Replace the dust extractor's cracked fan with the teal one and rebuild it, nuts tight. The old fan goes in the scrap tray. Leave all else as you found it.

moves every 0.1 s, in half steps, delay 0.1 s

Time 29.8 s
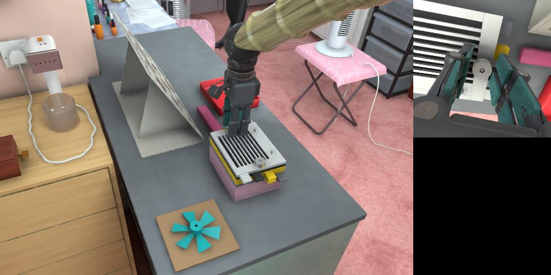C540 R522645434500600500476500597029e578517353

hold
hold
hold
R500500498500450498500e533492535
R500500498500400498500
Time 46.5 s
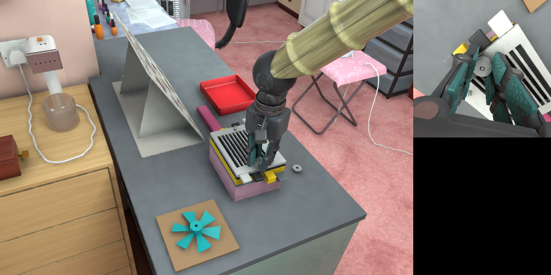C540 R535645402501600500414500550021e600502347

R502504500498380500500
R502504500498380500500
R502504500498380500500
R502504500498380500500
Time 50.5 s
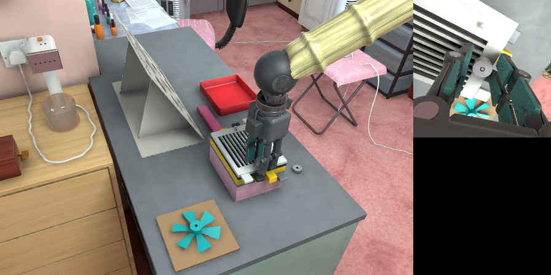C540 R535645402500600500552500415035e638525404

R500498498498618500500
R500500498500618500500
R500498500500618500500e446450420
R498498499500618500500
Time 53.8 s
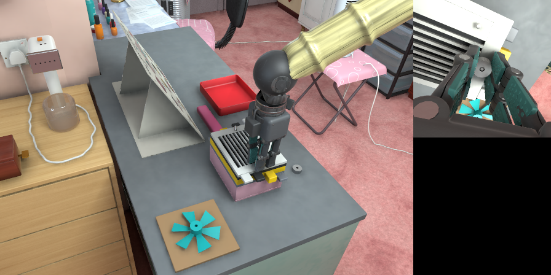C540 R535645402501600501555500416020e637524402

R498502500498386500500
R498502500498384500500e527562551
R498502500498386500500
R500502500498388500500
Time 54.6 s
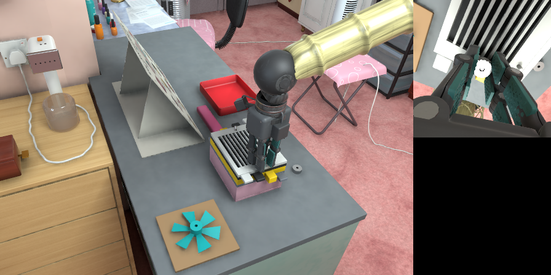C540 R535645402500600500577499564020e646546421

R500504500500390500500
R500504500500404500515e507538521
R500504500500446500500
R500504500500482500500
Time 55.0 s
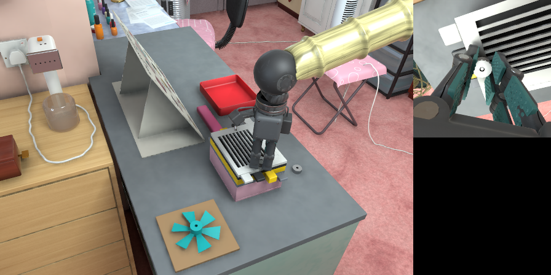C540 R535645402500600500516500599028e648554426

hold
R498500499500514500500
R498498500498554500500
R500498500498590500500e496470483
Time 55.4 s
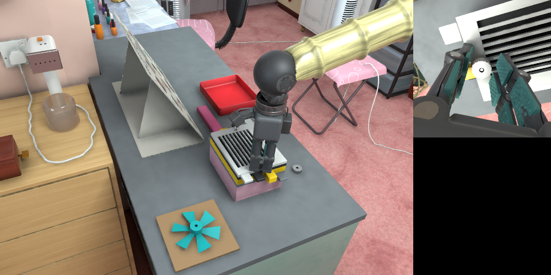C540 R535645402500600500522500598035e648555426

R500498498500606500500
R500498498500608500500e490462476
R500498498500608500500
R500500500500608500500e488460474
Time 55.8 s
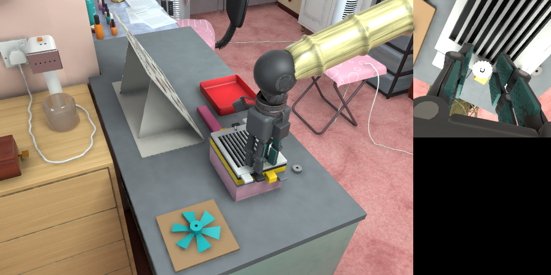C540 R535645402500600500584500554035e647547422

R500498500500608498500
R500498498500612498500e483454465
R500498498500612500500
R500498498500612500500
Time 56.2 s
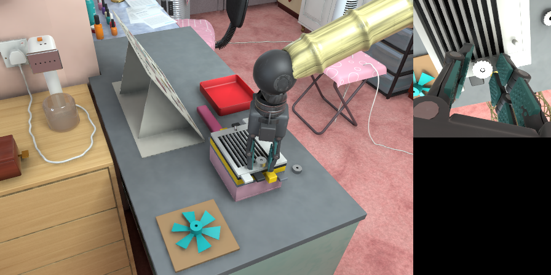C540 R535645402500600500597499474035e644538415

R500498500500614500500e474446453
R498500500500616500500
R500500500500618498500e466444442
R500498498500618498500
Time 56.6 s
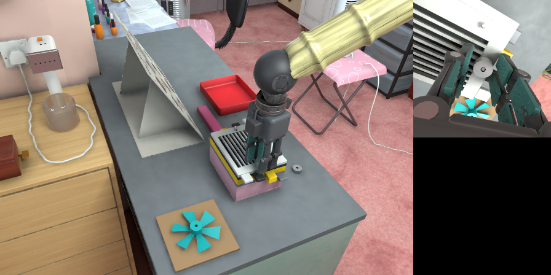C540 R535645402500600500543500410035e639526405

R500498498500618500500e458446430
R500498498500618500500
R500498500500618500500
R500498500500618498500e445456419
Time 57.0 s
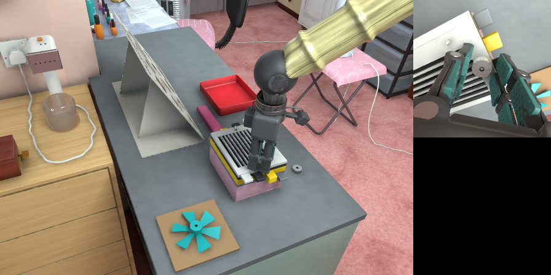C540 R535645402500600500456500410035e630514389

R500500498500618498500
R500500500500618500500e441468416
R500500500500618500500
R500498500500618500500
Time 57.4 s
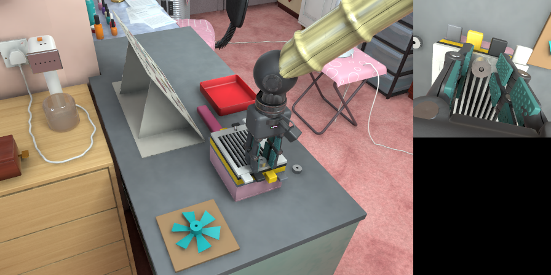C540 R535645402500600500402500478035e618506371

R500498498500618500500e436486415
R498498499500618500500
R500500500500594500500
R500500500500548498500
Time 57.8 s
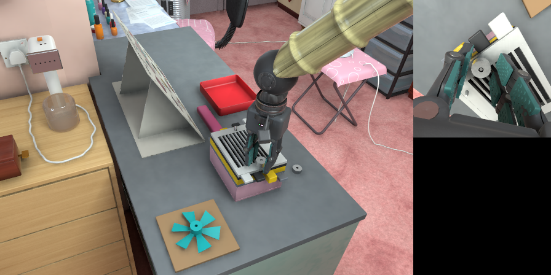C540 R535645402500600500421500561035e604502352

R500500500500512498465
R500500502500500500500
hold
R500500498
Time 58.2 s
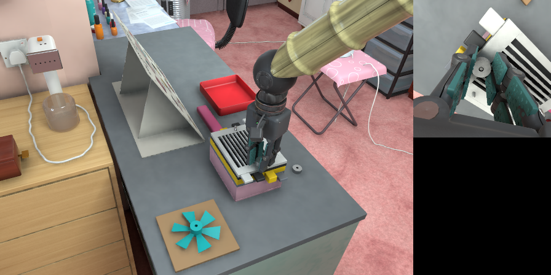C540 R535645402500600500429501570021e600502347

hold
hold
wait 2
R498500500500450500500e533500542
R498500499500400500500
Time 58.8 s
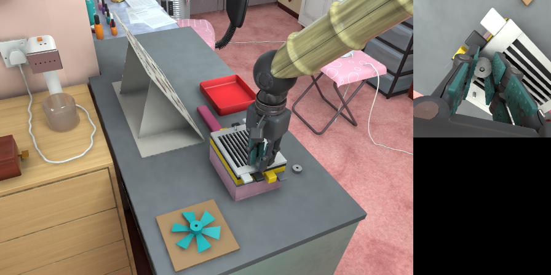C540 R535645402500600500429501570020e600502347

R500502500500382502500
R500502500499382502500e570514594
R500502500498380500500
R500502500498380500500e571530598
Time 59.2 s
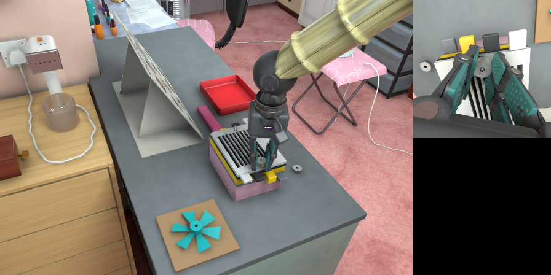C540 R535645402501600501400501498020e612503363

R500502500498380500500
R500502500498380500500
R500502500498380500500e560550595
R500502500498382500500
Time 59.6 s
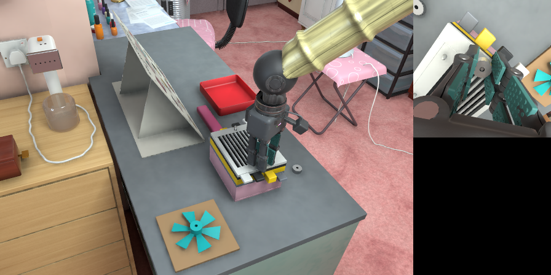C540 R535645402501600501440501420020e625510382

R500502500498380500500e552560586
R500502500498380500500
R500502500498382500500e543564574
R500502500498382500500
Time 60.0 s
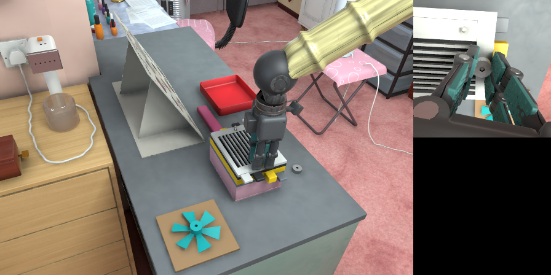C540 R535645402501600501525500403020e636522400

R500502500498382500500e531564560
R498502500498386500500
R498502500498388500500e524560550
R498502500500388500500
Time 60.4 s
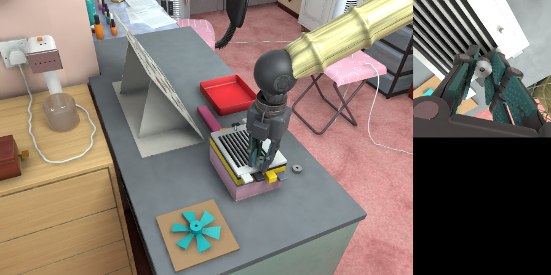C540 R535645402500600500590500457020e642534412

R500502500500388500500e518554539
R500504500500390500500
R500504500500392500500
R498504500500392500500e511544528
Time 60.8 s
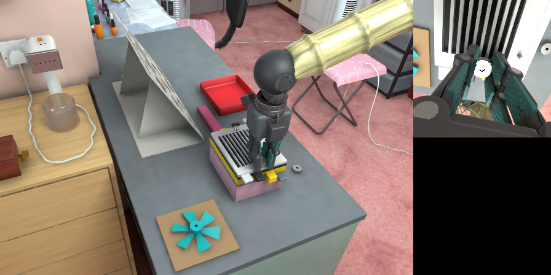C540 R535645402500600500593499538020e646545420

R498504500500392500500
R498504500500390500500
R500504500500404500515e507536521
R500504500500446500500
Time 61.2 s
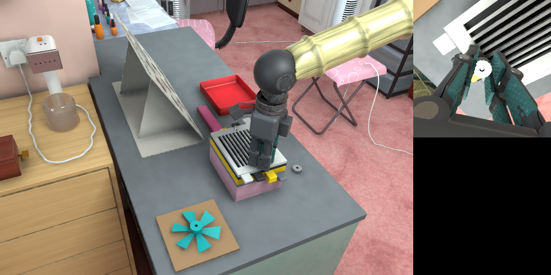C540 R535645402501600500536500593020e648553425

R500504500500482500500
hold
R499500496500514500500
R500500498498554500500
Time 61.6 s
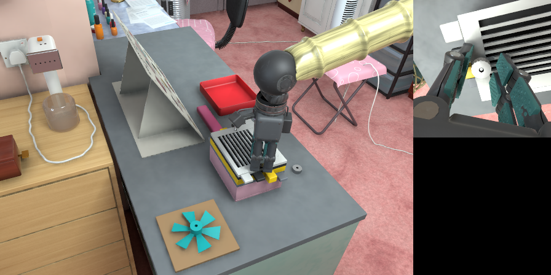C540 R535645402500600500512500599035e648556427

R500498500498590500500e496472484
R500498498500608500500
R500498498500608500500e490462478
R498498499500608500500
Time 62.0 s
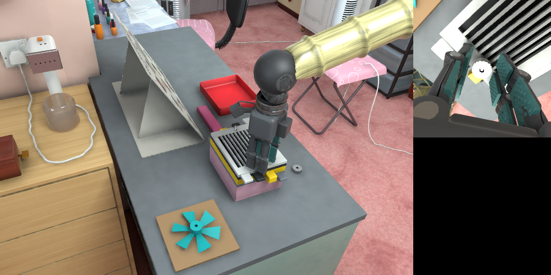C540 R535645402500600499556500583035e647550424

R500500500500608500500e487460472
R500498500500608500500
R500498498500608500500e486456466
R500498498500608498500
